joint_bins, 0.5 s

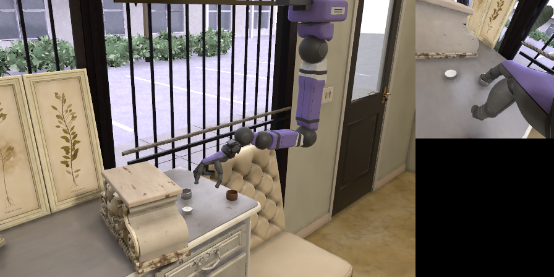R joints 10 -6 111 26 -57 23, 463 -138 67, 38 16 -91, 58 -81 9, 68, tips 15 6 122, 24 89 123, 6 89 123, -9 31 79, -18 32 70. Torso joints 538. Base. Camera 1373 820 703, -65 -68 -32, -72 69 0

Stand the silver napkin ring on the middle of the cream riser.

164 143 111 78 127 146 185 128 128 128 128 128 128 128 128 128 128 128 128 128 128 128 128 128 128 128
